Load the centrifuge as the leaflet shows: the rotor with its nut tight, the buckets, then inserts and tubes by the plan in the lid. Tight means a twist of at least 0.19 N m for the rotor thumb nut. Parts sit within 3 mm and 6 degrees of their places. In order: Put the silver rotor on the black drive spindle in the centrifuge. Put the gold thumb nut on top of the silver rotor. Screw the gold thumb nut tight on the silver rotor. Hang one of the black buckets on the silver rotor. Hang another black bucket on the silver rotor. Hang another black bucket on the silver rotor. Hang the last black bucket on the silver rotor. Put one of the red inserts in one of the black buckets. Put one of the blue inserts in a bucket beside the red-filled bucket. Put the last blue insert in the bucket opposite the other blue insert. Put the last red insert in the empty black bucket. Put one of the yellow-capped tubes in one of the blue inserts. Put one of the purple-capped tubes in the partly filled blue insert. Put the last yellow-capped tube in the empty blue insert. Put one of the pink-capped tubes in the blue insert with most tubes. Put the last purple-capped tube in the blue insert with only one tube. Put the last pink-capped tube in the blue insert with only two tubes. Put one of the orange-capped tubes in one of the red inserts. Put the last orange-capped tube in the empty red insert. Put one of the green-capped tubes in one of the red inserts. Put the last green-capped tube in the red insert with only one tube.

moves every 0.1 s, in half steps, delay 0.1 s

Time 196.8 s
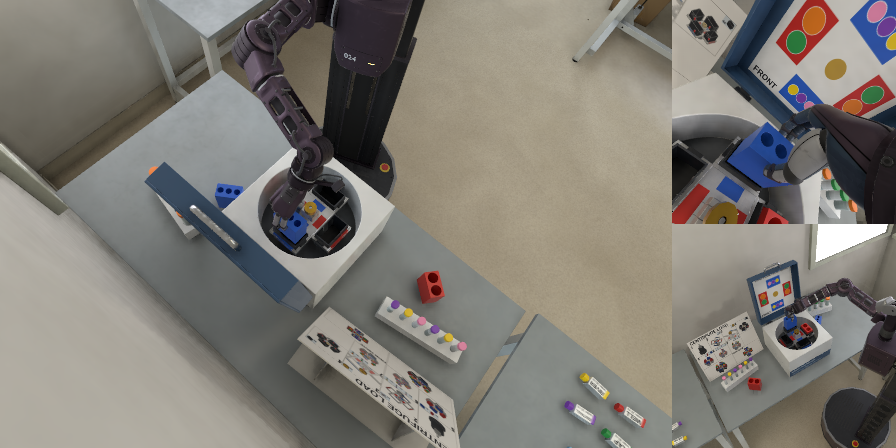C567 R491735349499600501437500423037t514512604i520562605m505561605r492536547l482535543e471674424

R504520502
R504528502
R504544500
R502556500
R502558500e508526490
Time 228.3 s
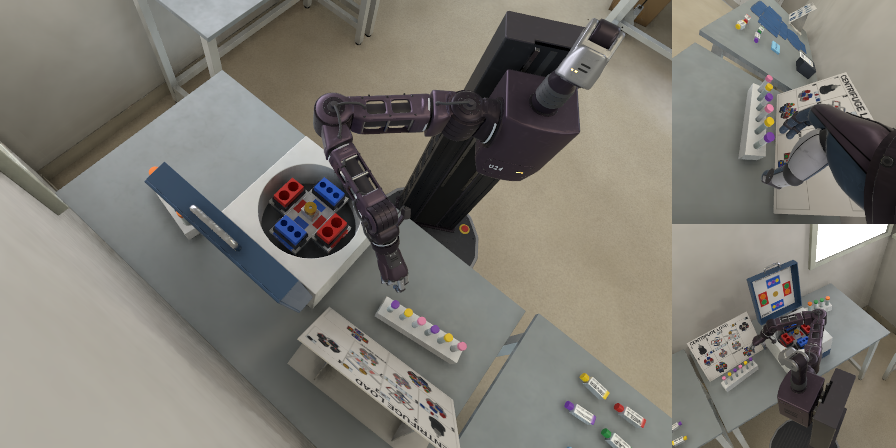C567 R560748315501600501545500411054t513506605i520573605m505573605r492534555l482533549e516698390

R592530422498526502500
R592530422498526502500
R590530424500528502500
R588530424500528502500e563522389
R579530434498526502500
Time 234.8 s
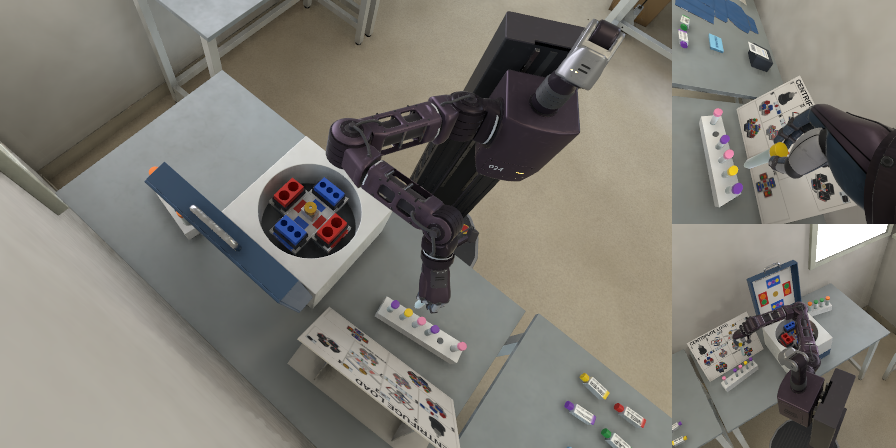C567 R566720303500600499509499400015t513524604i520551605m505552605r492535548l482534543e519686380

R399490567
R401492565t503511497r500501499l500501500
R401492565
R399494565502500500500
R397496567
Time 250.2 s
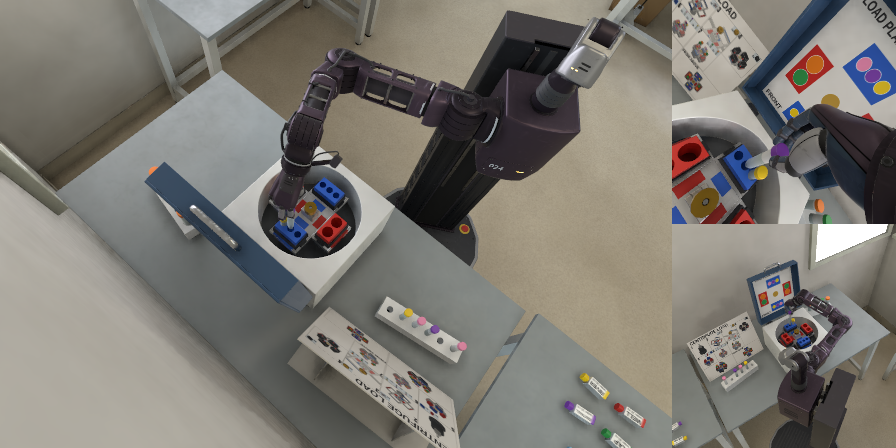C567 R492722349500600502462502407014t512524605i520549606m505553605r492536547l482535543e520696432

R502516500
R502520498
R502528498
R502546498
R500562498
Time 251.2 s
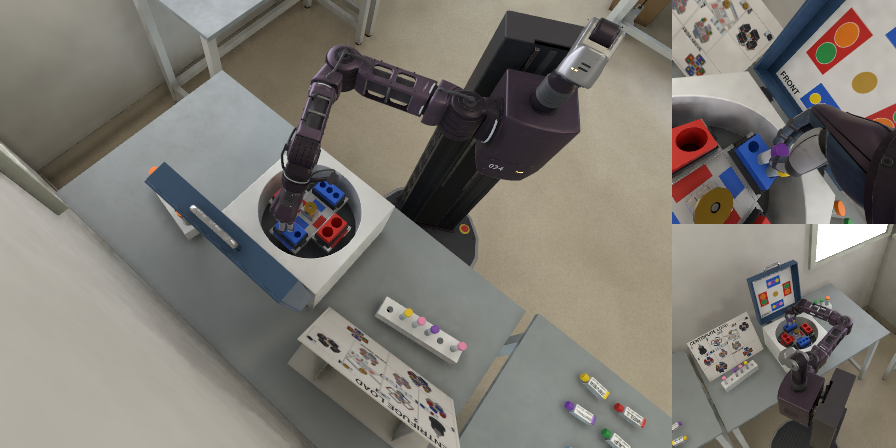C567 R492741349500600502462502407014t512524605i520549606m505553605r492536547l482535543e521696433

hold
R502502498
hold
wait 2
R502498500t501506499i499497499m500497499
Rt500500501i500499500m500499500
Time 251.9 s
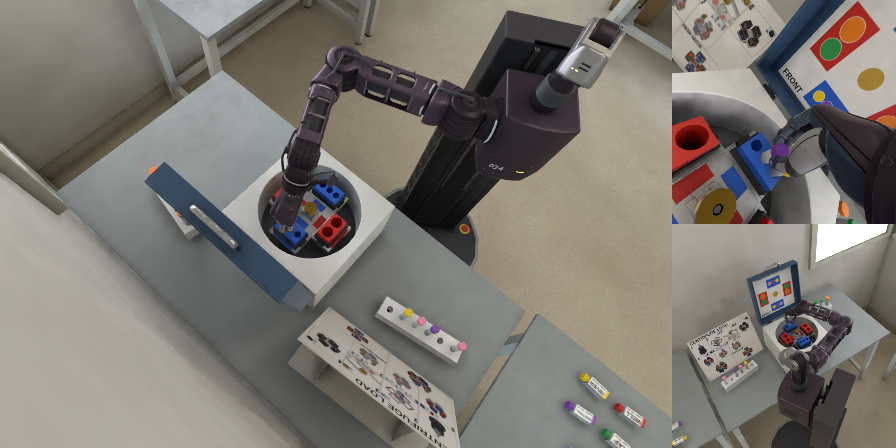C567 R492742349500600502462501407014t512525605i520549606m505553605r492536547l482535543e521696433

R502496500t500498500i500502500m500502500
R502494498t500497500i500504500m500505500
R502492498t500491499i501514500m500511500r500500501l500500501
R502488498t500489499i500516499m500512500r500497503l501498502
R506482496t500493500i499511500m500508500r500498505l500499504
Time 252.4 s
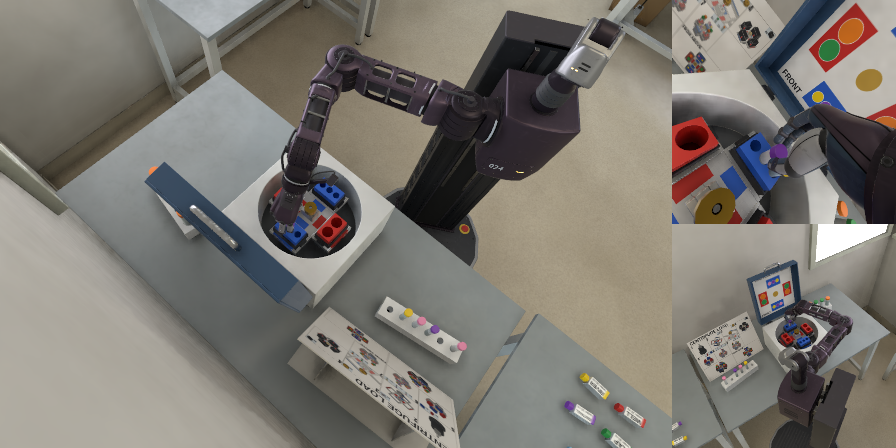C567 R492741349500600502462501407029t512518605i521559606m505561606r492536548l482535543e521696433

R512480493r500499503l500499503
R527484483500498500500i499500500r500500502
R543494474500496500500r500500502l500500501
R562500463500494500500l500500501
R578506452500494500500r500500502l500500501
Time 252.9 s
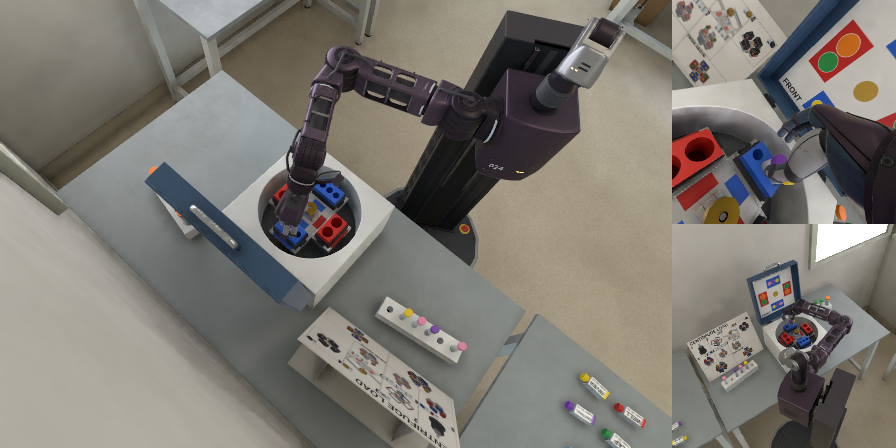C567 R498738345500600502464501407040t512513605i520565605m505566605r492534552l482533547e520695431

R591510444500494500500r500500502l500500501
R597514441500492500500l500500501
R599518439500492500500r500500502l501500501
R599520437498492500500r500500501l501500501
R599522437498492500500
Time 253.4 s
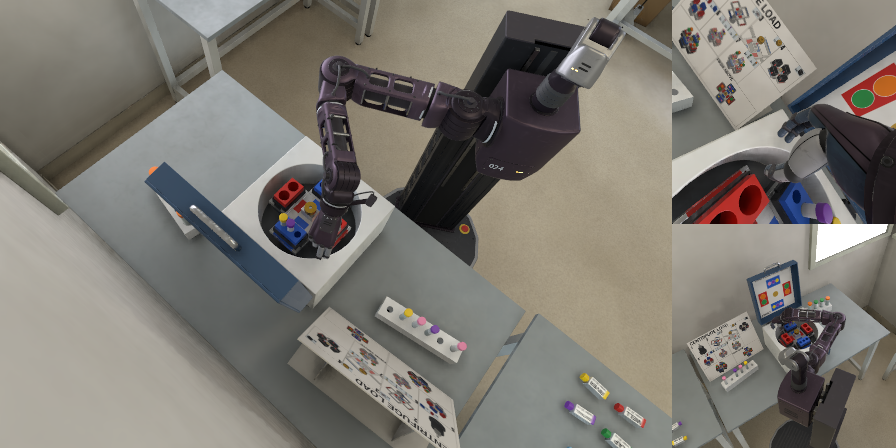C567 R520741332499600501469501405040t512513605i520565605m505566605r492534555l482533549e517695418

R599526439500492498500l500500501
R599528439500492498500e490506407
R597530441500492500500e497504404
R597530439498492500500e505504398
R595534440498494500500
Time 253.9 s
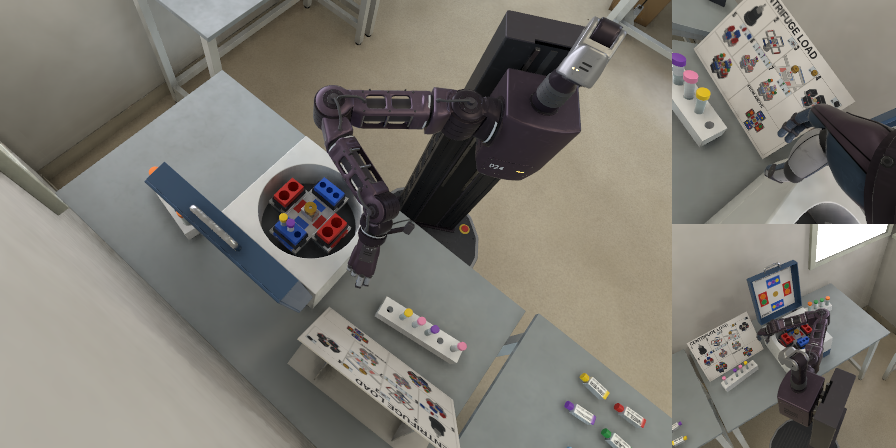C567 R543748317499600501476501403040t512513605i520565605m505566605r492534555l482533550e515697395

R593536442498494500500
R589536444498494500500
R580534450
R572532457500496498500
R554530468500496500500
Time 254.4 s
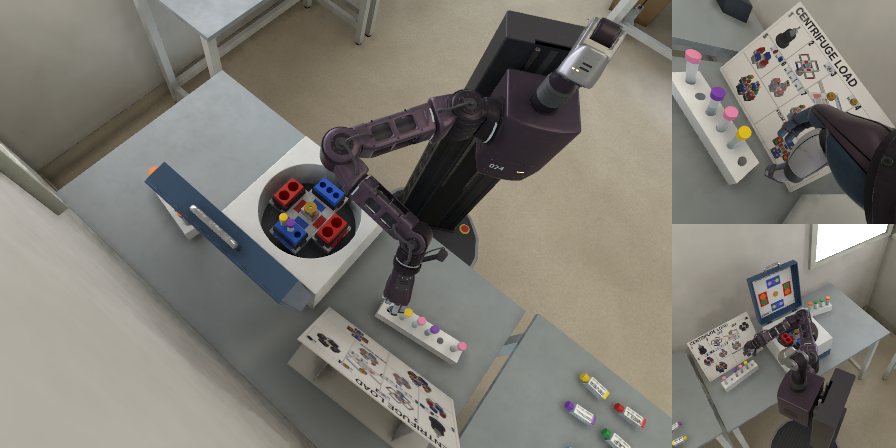C567 R564757303500600500480500402040t512513605i520565605m505566605r492534555l482533550e522702372

R541528478
R525522487e513510477
R514514493e507500486
R506508498e502500496
hold
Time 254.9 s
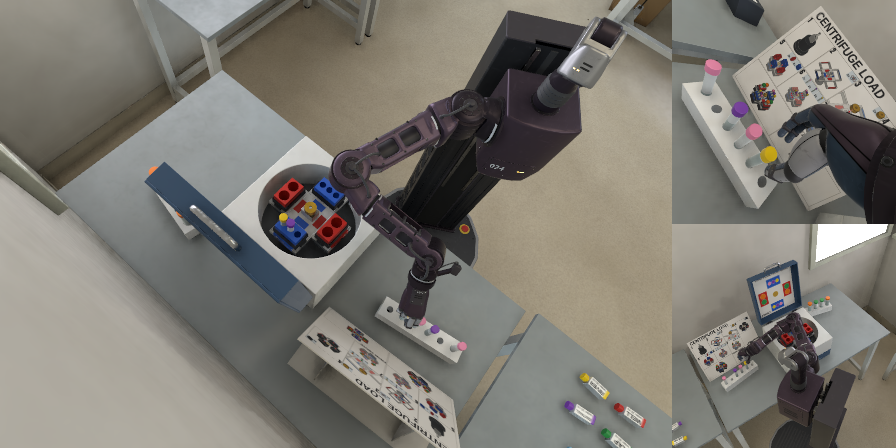C567 R571763299500600500482500402040t512513605i520565605m505566605r492534555l482533550e525704365

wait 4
R502498502
hold
R502498502
hold
hold
R502514502t500506500i500495500m500495500
R502528502
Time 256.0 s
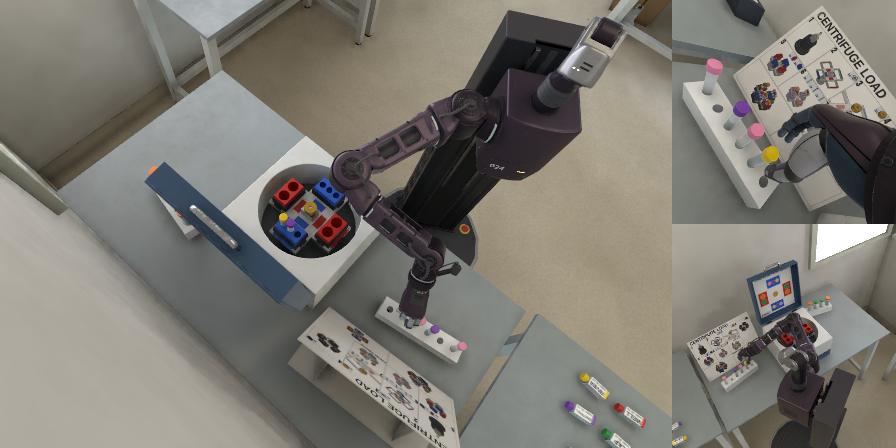C567 R571763299500600500481500402040t512513605i520565605m505566605r492534555l482533550e525705366

R502530502t500506500i500495500m500495500
R502518500498500500500t500506500i500495500m500495500
R502508502t500506500i500495500m500495500
Rt500506500i500495500m500494500
Rt500506500i500495500m500494500
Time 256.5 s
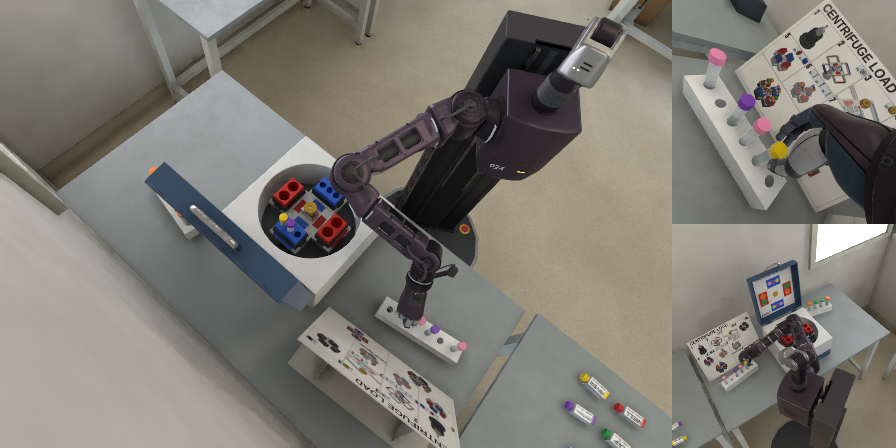C567 R571768299500600500482500402022t512522605i520557605m505557606r492534555l482533550e526707366

Rt500506500i500495500m500494500
Rt500502500m500497500
Rt501507498i500498499m500498499
R502500500t501512496i499496499m500497498r500500498l500500498
Rt502515495i499495498m500495497
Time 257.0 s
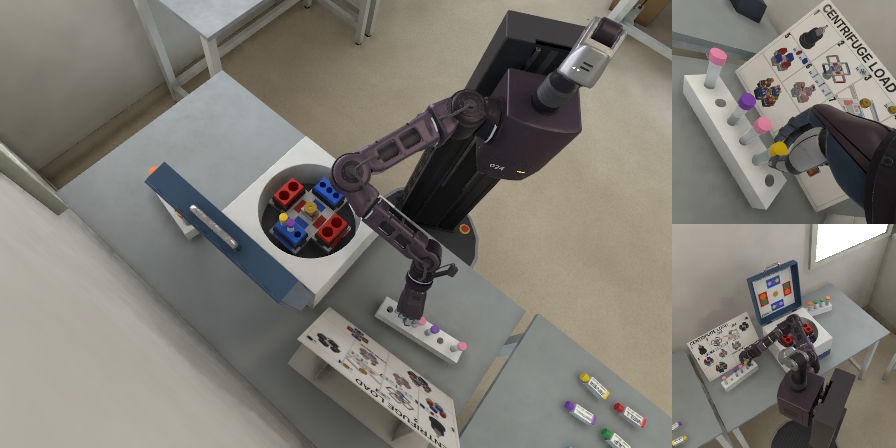C567 R571768299500600500481500402016t512525605i520554606m505554606r492534555l482533550e526707366

R504496500i499494498m500494497r500500497l501500498
R502490500t501513496i499492497m500492497l501501498
R502478500r500500498
R502468500i499492498r500500498l500500498
R502458502
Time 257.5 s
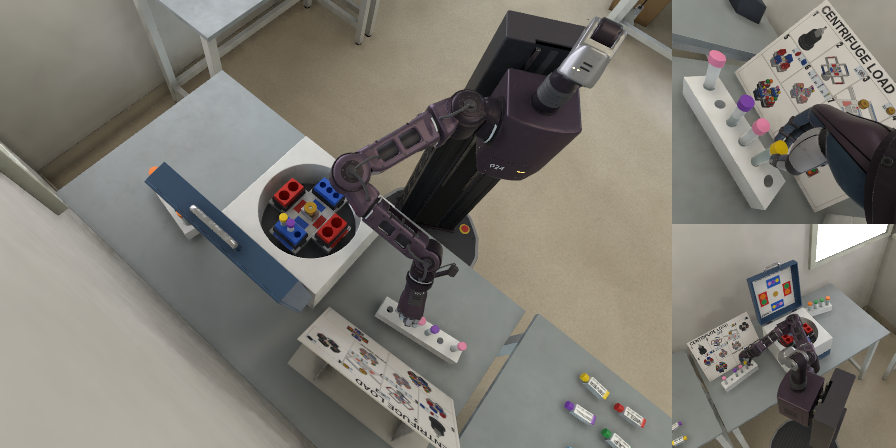C567 R571765299500600499481499402014t513526605i520554605m505553605r492534552l483534546e525706366

R502452502m500493498r500500498l500500498
R502450502
R502454500r500500498l500501498
R502464500
R502476500e498480500
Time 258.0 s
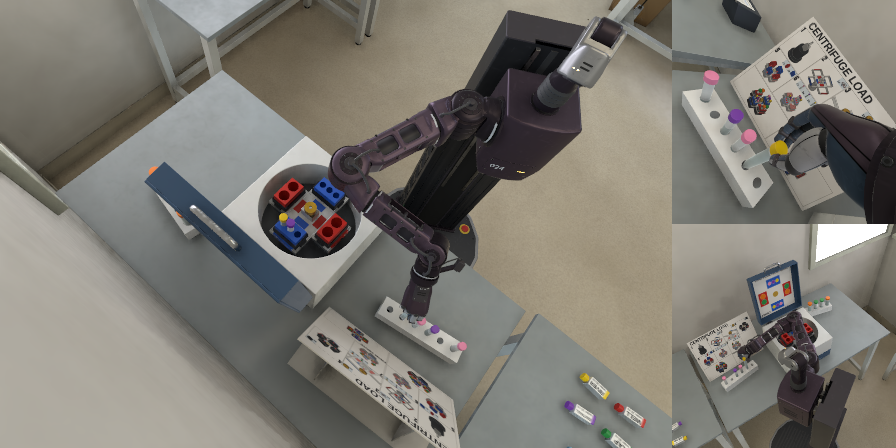C567 R571755299500600499482499402014t513526605i520554606m505553606r492534549l482534544e524701367

R502488500r500501499l500501499e498484500
R502494500e500496500
Re500500500
hold
Rm500493497r499501499
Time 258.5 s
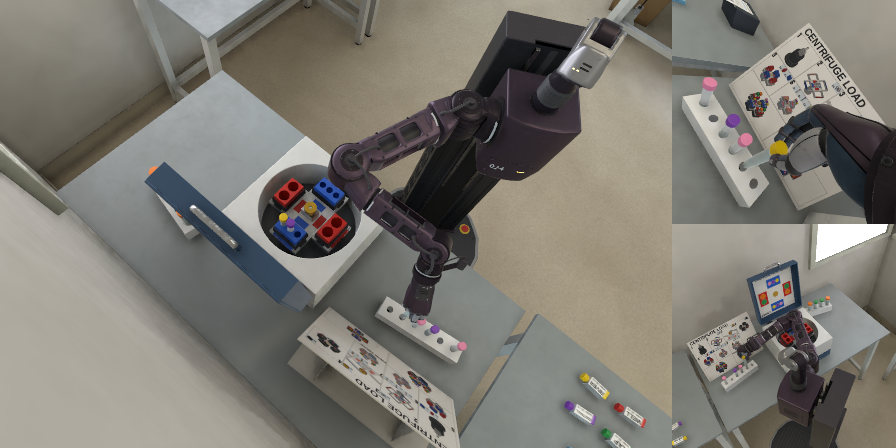C567 R571752299500600500481500402014t513526605i520554606m505553606r492534548l482535543e524699367

hold
R502494502
R502488504
R496474510500498500500
R489458520500496500500
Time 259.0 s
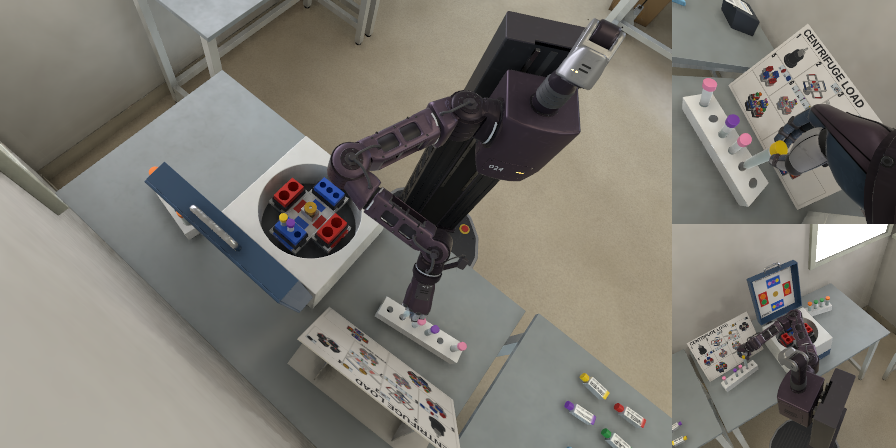C567 R571750300500600500482500402014t513526605i520554606m506553606r491535547l482535543e524698367

R478444535500494500500
R467434553500494500500
R457430568500492500500
R450428578500490500500
R446432584500490500500
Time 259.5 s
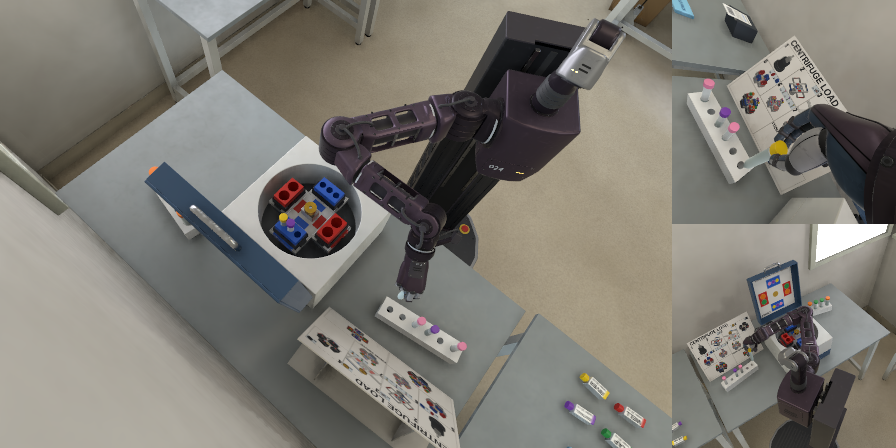C567 R562735312500600499488499401014t513526605i520554606m506553606r491535547l482535543e517693385

R446436588500492500500
R444442589500494500500
R442448591500494500500
R440454593
R439460595
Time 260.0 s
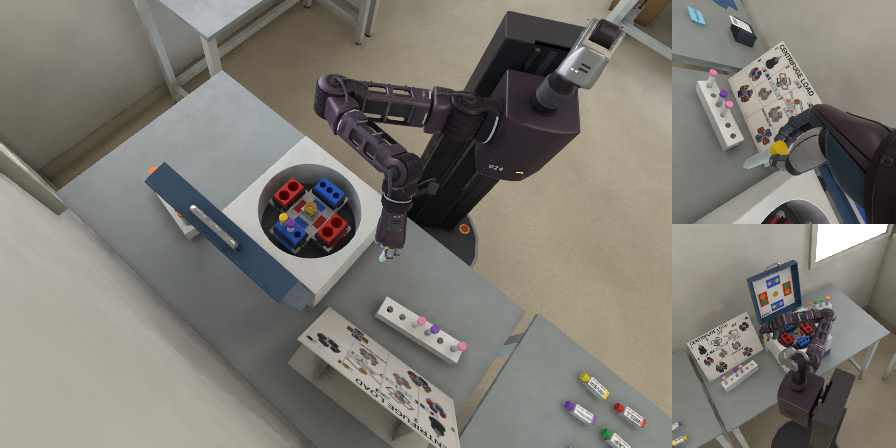C567 R548722334500600498493498400014t513526605i520554606m506553606r491535547l482535543e516694415

R439468597500502500500e532516628
R437476601e546506628
R437484601500506500500e558490631
R437492601502508500500
R443500595502508500500
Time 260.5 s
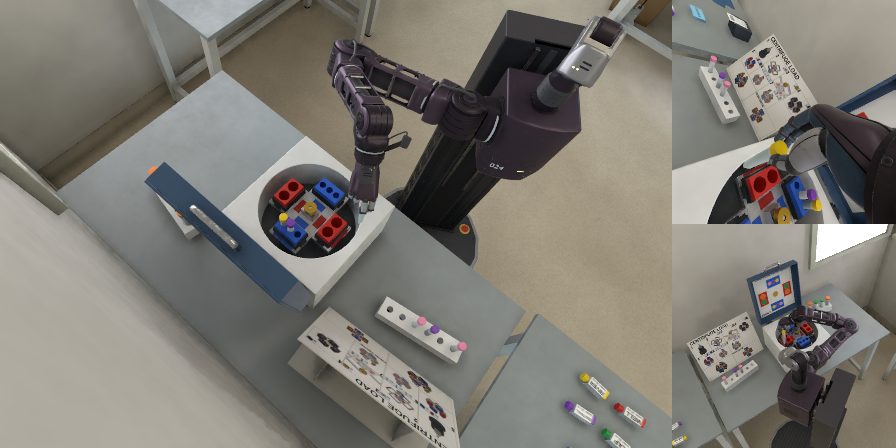C567 R532717358501600497490497401014t513526605i520554606m506553606r491535547l482535543e528696445

R450506584500508500500
R459512568500508500500
R467516553502508500500
R478518535502506500500
R489516520e529466529
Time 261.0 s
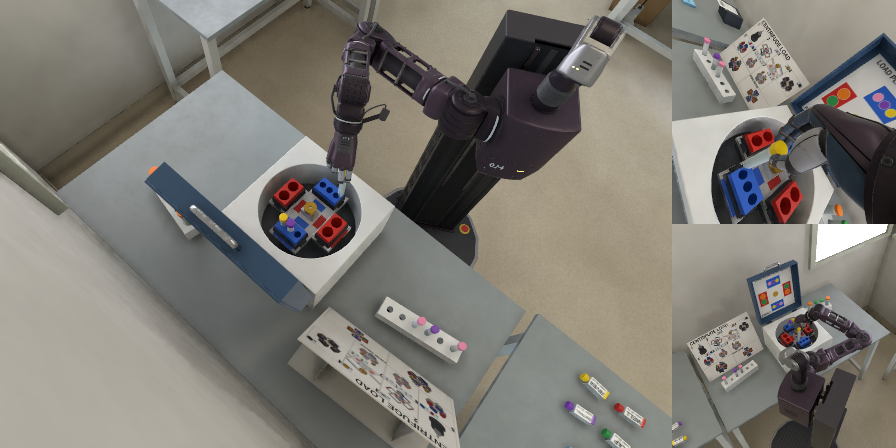C567 R522719375501600497484497401014t513526605i520554606m506553606r491535547l482535543e539699459

R496512508
hold
hold
hold
hold
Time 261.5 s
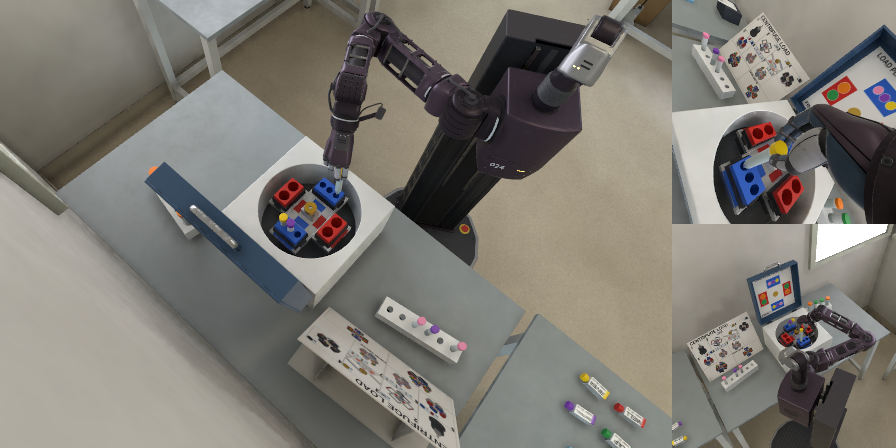C567 R522721376501600497483497401014t513526605i520554606m506553606r491535547l482535543e542695462

hold
hold
R502500496
R502500494
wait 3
R502502498500500502500
R502504498500500504500
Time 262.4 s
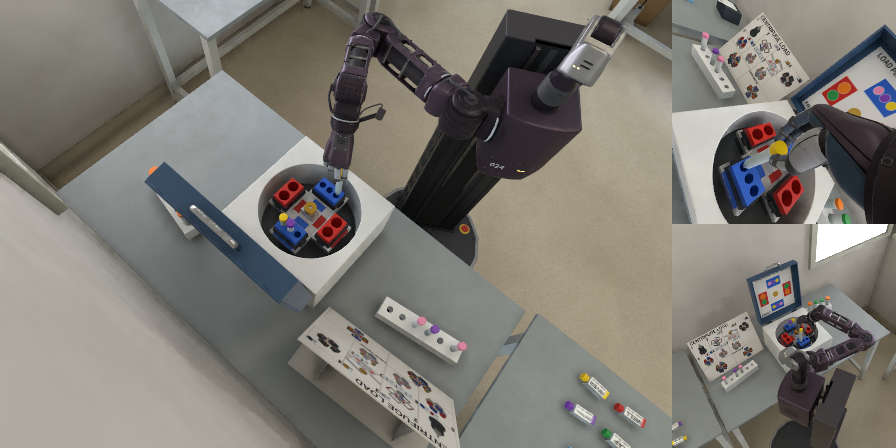C567 R522721376500600497483497401014t513526605i520554606m506553606r491535547l482535543e542694462

R502506498
R502510498t502513496r500501500
R500514498
R500518498
R502522496
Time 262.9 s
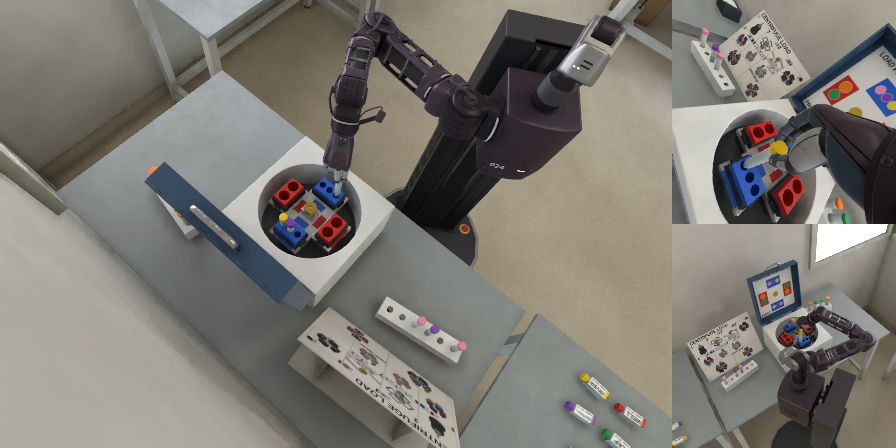C567 R521724376499600497483497401014t513526605i520554606m506553606r491536547l482535543e542695462

R504528496
R502546498
R500562498
R500566496e506522506
R500558496
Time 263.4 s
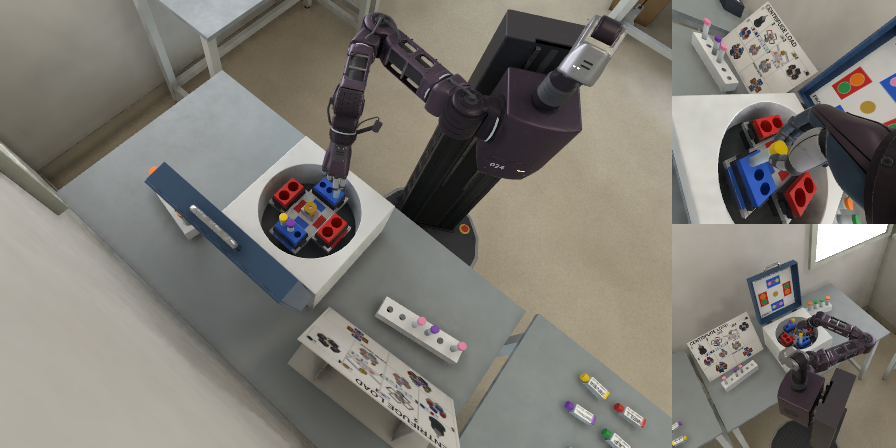C567 R521736376499600497484497401014t513526605i520554606m506553606r491536547l482535543e544697463

R500540496
R500524498
R502512498
R502506498
hold
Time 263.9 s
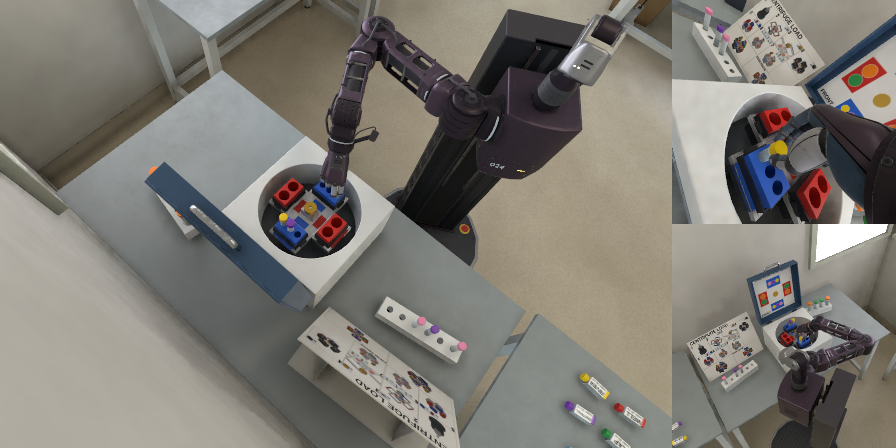C567 R521742375499600497483497401014t513526605i520554606m506553606r491536547l482535543e544699463

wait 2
Rt500507498i499496499m499496498
R502498498t500501500i500499500m500499500
Rt500498500i500502500m500502500
R502496498t500496500i500504500m501505500
R502490498t500490499i500511499m500511499r500500501l500500501
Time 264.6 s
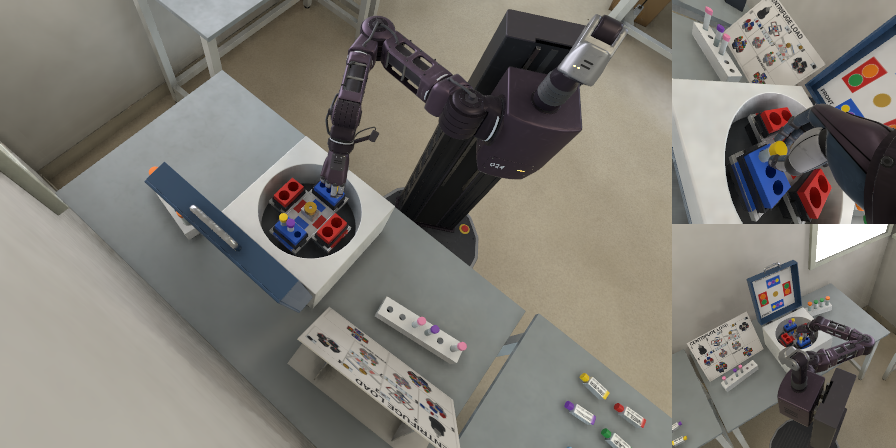C567 R521742375499600497483497401018t513524605i520555606m505554606r491536547l482535543e544699463

R502484496t500488499i500512499m500512499r500499504l501497503
R504474492t500491500i500508500m500508500r500499503l500499503
R509468484t500496500i500502500m500503500r500499505l500498505
R520468465500496500500r500500503
R533478443500494500500r500501503l501499503
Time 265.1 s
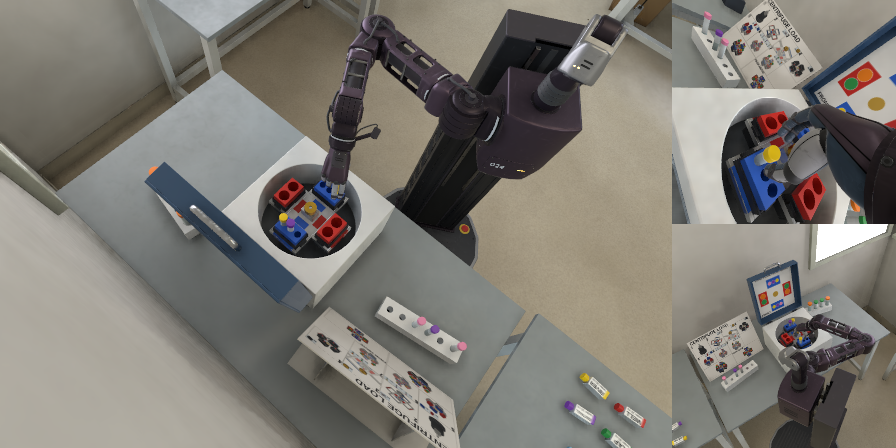C567 R522737374499600497483497401041t513512605i520566605m506566605r491535552l482533547e542697461

R548490420500492500500r500500502e441494443
R558500407500492500500l501500501e432498423
R567508399500490500500l500500501e427500400
R571512397500492500500r500499501e429494387
R575518397500494500500e430494373
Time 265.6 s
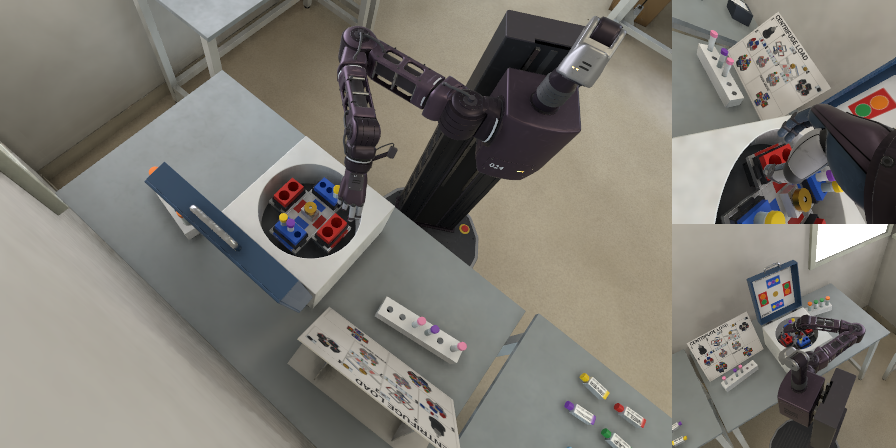C567 R535736354499600497490497400041t513513604i520566605m506566605r492535555l482533550e525695441

R577522400500496500500e440496363
R579526402
R579528404500498500500
R581528406500500500500
R582528410
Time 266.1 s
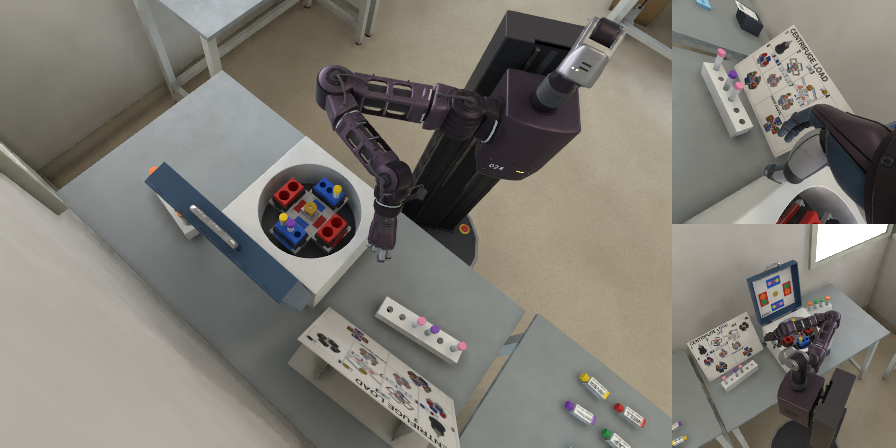C567 R553742330499600498493498400041t513513604i520566605m506566605r492534555l482533550e515696405

R584530412500504498500e513508352
R584530414e529508357
R586528414500504500500e541508360
R588530416500506500500e552518368
R588530416500506500500e562518377
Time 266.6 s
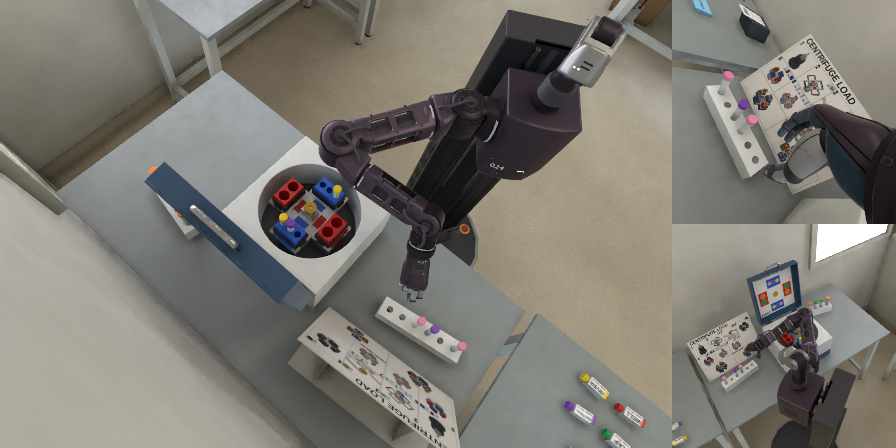C567 R573749308500600499490499400041t513513604i520566605m506566605r492534555l482533550e523699370

R588528418500506500500e572504385
R590530420500506500500e581486390
R586528420500508500500e587492402
R580528428e580506422
R569528437500506500500e575518437
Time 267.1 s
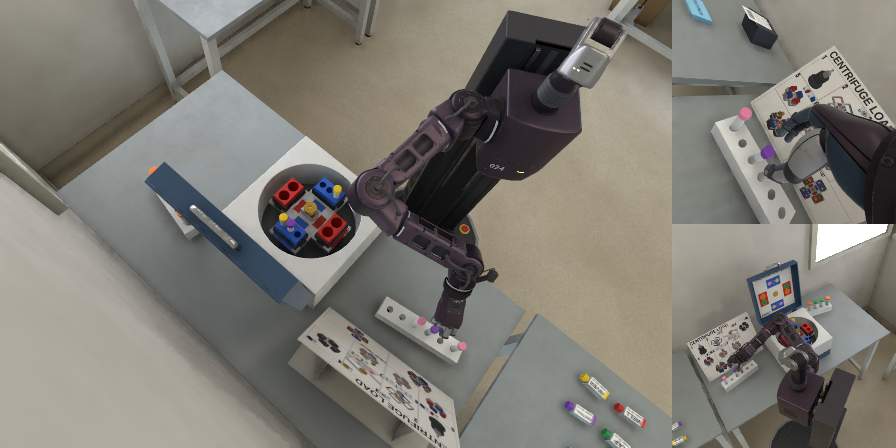C567 R594756288500600501484501401041t513513604i520566605m506566605r492534555l482533550e542699344

R554524451498504500500e558518457
R544520462498504500500
R527518477
R517514487
hold
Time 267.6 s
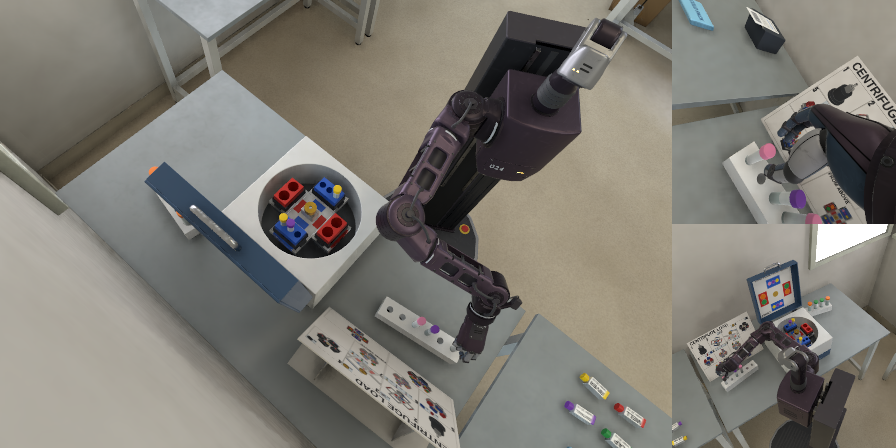C567 R605762278500600500482500402041t513513604i520566605m506566605r492534555l482533550e553703337

R504502500
hold
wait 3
R502498504
R502498506
hold
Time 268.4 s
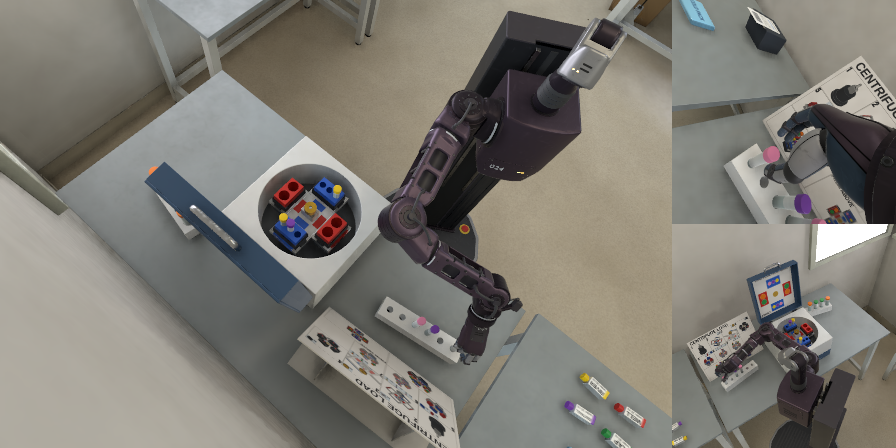C567 R605763278500600500482500402041t513513604i520566605m506566605r492534555l482533550e553703337

hold
hold
R502514500t499505500i500495500m500495500
R502528498
R502530500t500505500i500495500m500495500
R502518500t500504500i500496500m500495500
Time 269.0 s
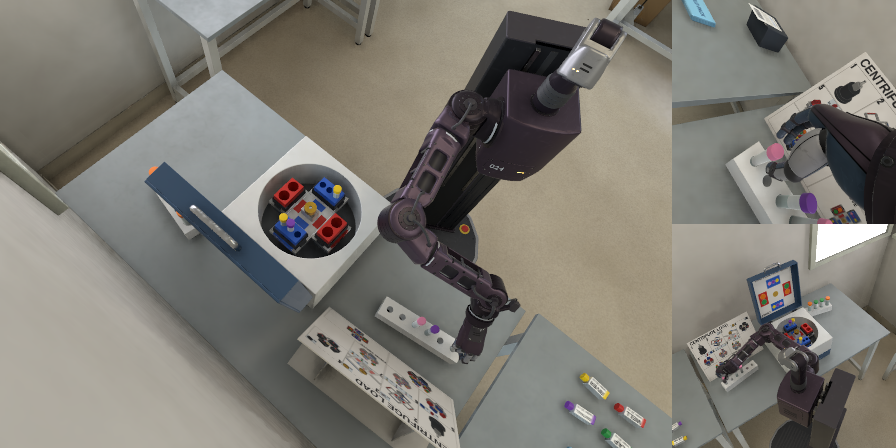C567 R605767278500600500482500402031t512517605i520561605m506561605r492534555l482533550e554705337

R502508502t500504500i500496500m500495500
Rt500504500i500496500m500495500
Rt500504500i500496500m500495500
Rt500505500i500496500m500495500
Rt500505500i500496500m500495500
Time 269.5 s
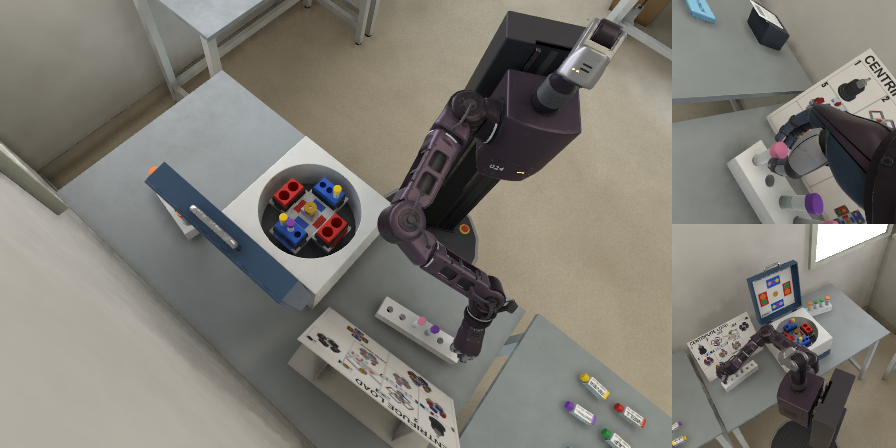C567 R605768278500600500482500402019t513523605i520555605m506554605r492534555l482533550e554706337

Rt500502500i500496500m500497500
Rt500499500i500495500m499500500
Rt500503499i499500500m500498499
R504496500t501509498i499499500m500496499r500500499
R504490500t501512497i499498499m500495498r500500497l501500498
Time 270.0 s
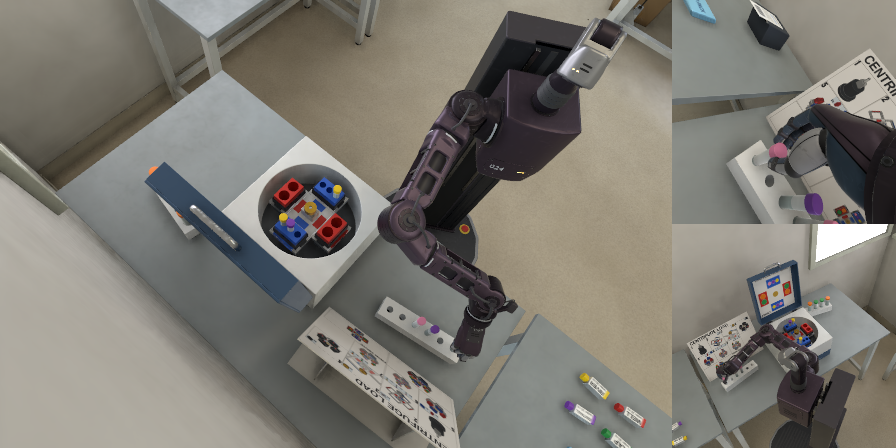C567 R605768278500600500482500402017t513523605i520553606m506552605r492534555l482533550e554706337

R504478502
R502468502i499495498m499494498
R502458502r500500498l501500498e498470498
R502452500r500500498e500456496
R502450502e500446496
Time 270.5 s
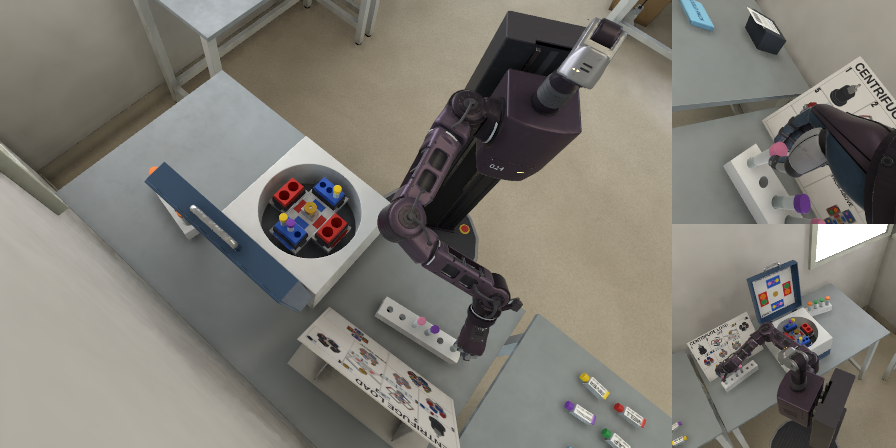C567 R605760278500600500482500402015t513524604i520552605m505552606r492534552l483533547e553700337

R502454502r500500498l500500498e498456498
R502464502
R502474500
Rt500510498r500501498l500501498
hold
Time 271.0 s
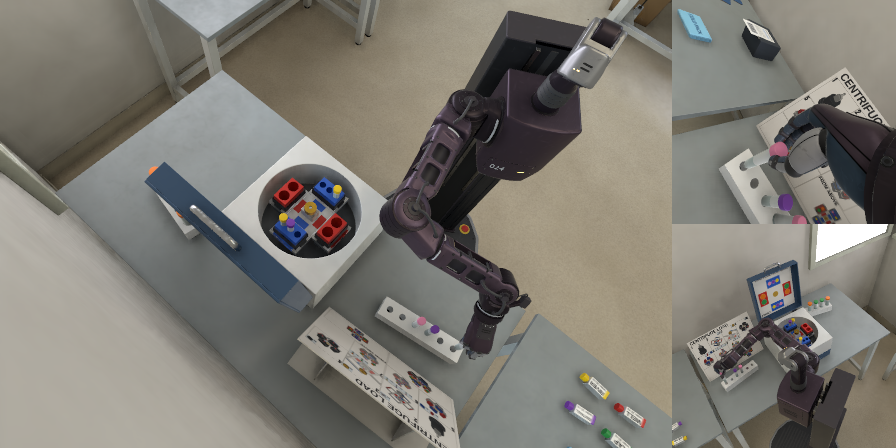C567 R605753278500600500482500402015t513524605i520552605m505552606r492534549l482533545e553694336

hold
hold
R502490502t500510497r500501499l500501499e498488502
R500478504e502472500
R494460508e492458508
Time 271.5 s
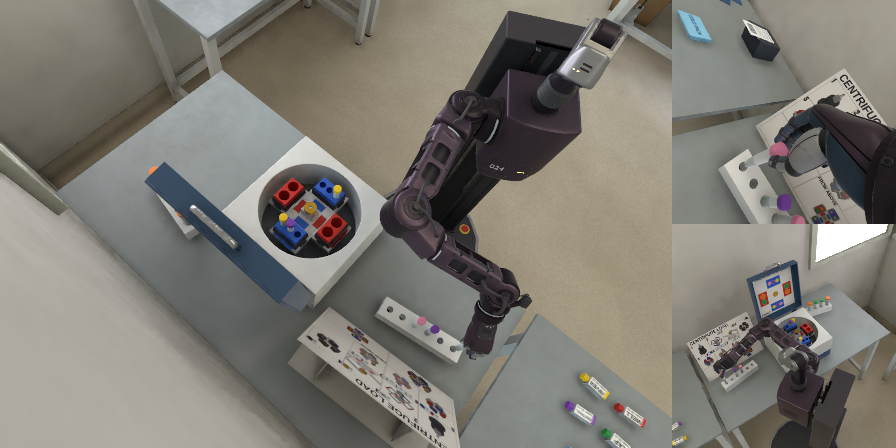C567 R605751278500600500482500402015t513524605i520552605m505552606r492535547l482534543e553692337

R481446513e479454517
R461434522e467442530
R442428533502498500500e452434548
R426430543m500494497r499501499l500501500e435446565
R416436550t500512497i500495499e428460577
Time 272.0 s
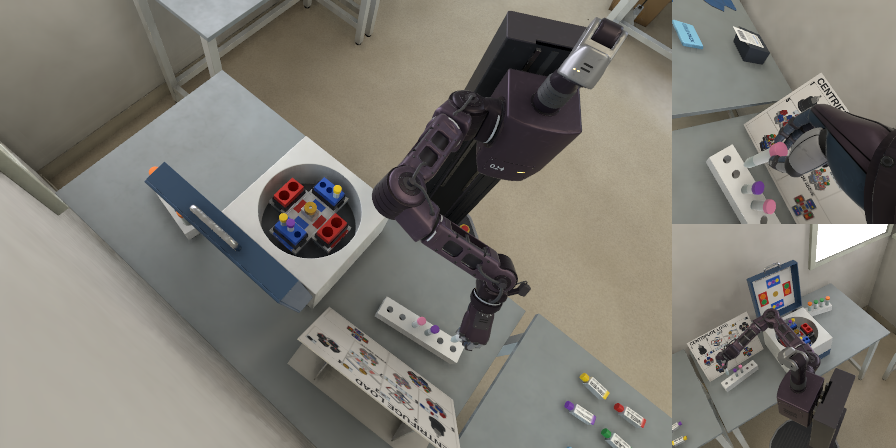C567 R594736284500600500483500402015t513524605i520552605m505552606r492536547l482535543e543678346

R409444556500498500500t500513496i500494498m500493497
R405450558
R403458559
R401464561502498502500
R401468563
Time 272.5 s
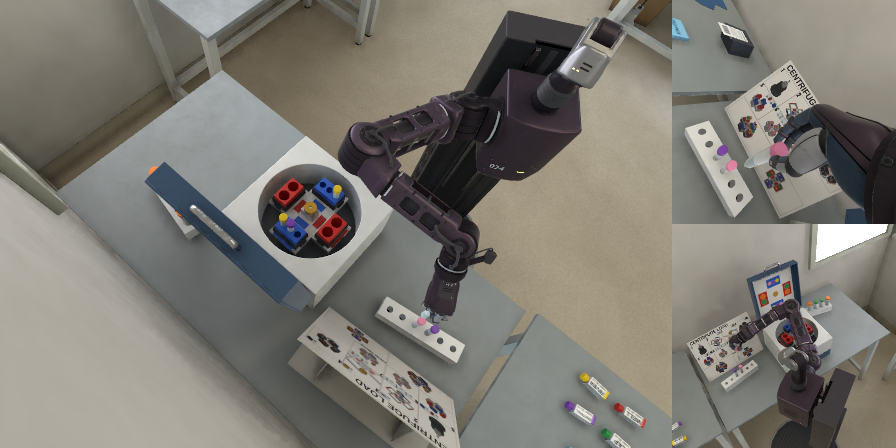C567 R571725297500600500484500401014t512525604i521552605m505552605r491536547l482536543e526677368

R401472565
R401474565e461524610
R401478565
R401482565
R401486565
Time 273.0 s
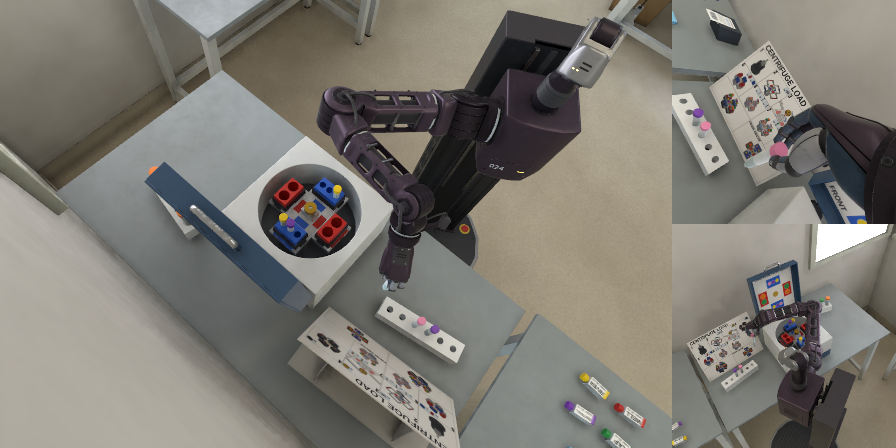C567 R546719313500600500484500401014t512525604i521552605m505552605r491536547l482536543e516684395

R403488565
R401490565502502500500
R401494567
R401496567
R403500565
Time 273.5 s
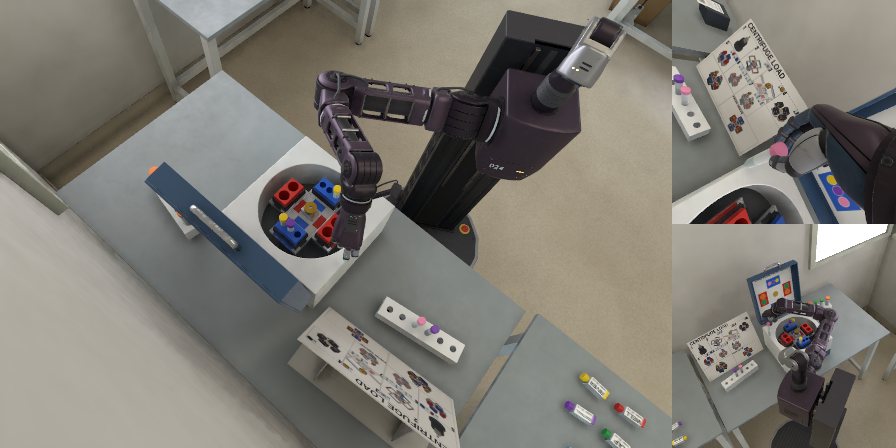C567 R521717330501600501484501401014t512525604i521552605m505552605r491536547l482536543e516695415

R405502564502502502500
R415506558
R426510551e510510539
R440512541500502500500e509502530
R455512530e507496524
